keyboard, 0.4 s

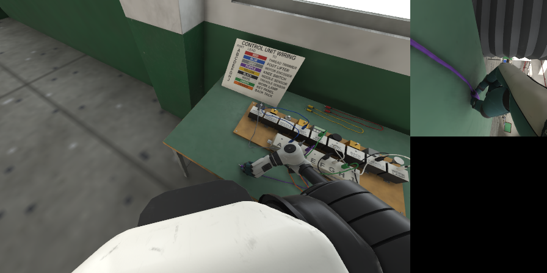R 203 675 227, -56 72 42, -60 0 -80, 0, tips 16 37 124, 15 61 126, 7 44 69, -10 40 61, -21 40 56. Base. Head -12 57. Camera 689, 0 86 52, 100 0 0

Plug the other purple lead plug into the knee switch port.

> r4 middle 0 0 -2 ring 0 1 -3 little -1 1 -2
